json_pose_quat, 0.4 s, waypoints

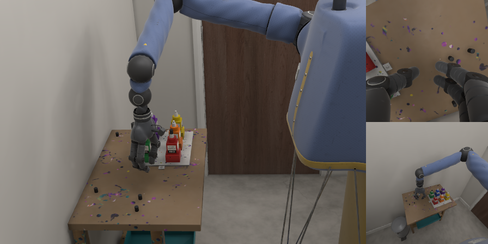R 687 33 107, 0 2 -100, 45 89 2, 28, tips 0 -26 176, 15 25 178, -15 24 178. Base. Camera 412 1325 946, 9 -88 -46, -100 -7 -6
{"arm": {"position": [0.687, 0.033, 0.107], "rotation": [0.001, -0.233, -0.972, -0.012], "gripper": 0.028, "thumb": [0.000, -0.026, 0.176], "index": [0.015, 0.025, 0.178], "middle": [-0.015, 0.024, 0.178]}, "base": [0.000, 0.000, 0.000]}

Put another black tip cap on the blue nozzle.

{"arm": {"position": [0.717, 0.100, 0.057], "rotation": [-0.004, -0.300, -0.954, -0.020], "gripper": 0.029}}
